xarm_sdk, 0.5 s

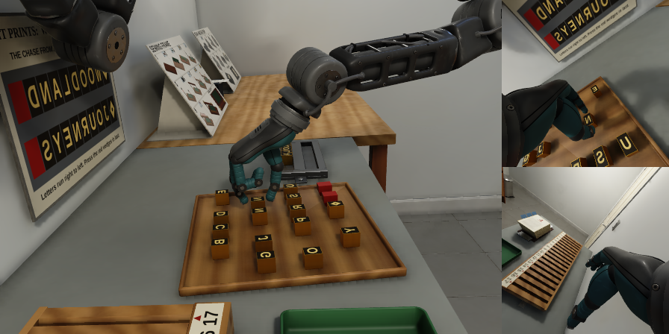R 531 -331 1217, 0 0 -100, 100 0 0, 96, tips 15 -12 123, 21 106 124, 4 106 125, -13 107 122. L 241 -92 915, -1 1 -100, -11 99 1, 17, tips 15 -25 124, 16 -69 126, 6 -43 74, -10 -40 66. Camera 894 -45 1213, -93 -8 -35, -5 100 -8
right.set_servo_cartesian([531.3, -330.6, 1217.0, -180.0, 0.0, 90.0])
right.set_gripper_position(850)
right.move_thumb(14.9, -12.0, 123.1)
right.move_index(21.1, 105.6, 124.2)
right.move_middle(3.9, 106.3, 125.3)
right.move_ring(-12.6, 106.7, 121.6)
left.set_servo_cartesian([241.1, -92.3, 915.5, 179.5, -0.5, -173.9])
left.set_gripper_position(149)
left.move_thumb(15.5, -24.5, 124.2)
left.move_index(15.7, -69.1, 125.6)
left.move_middle(5.8, -43.5, 74.4)
left.move_ring(-10.0, -40.1, 65.6)

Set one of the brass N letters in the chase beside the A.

right.set_servo_cartesian([531.2, -330.6, 1216.8, -180.0, 0.0, 90.0])
left.set_servo_cartesian([240.1, -92.6, 908.5, 179.6, -0.5, -173.9])
left.set_gripper_position(0)
left.move_thumb(14.8, -30.4, 124.2)
left.move_index(15.1, -58.0, 125.8)
left.move_middle(5.7, -43.6, 74.6)
left.move_ring(-10.0, -40.1, 65.7)
